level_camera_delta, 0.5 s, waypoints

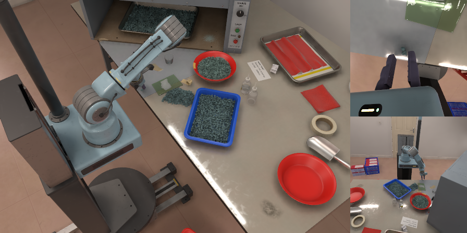R -201 1190 1088, 20 94 27, 80 0 -60, 25. Base. Camera 1228, -2 80 60, 100 3 0

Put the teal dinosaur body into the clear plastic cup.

R501523503500505499500 B500500500
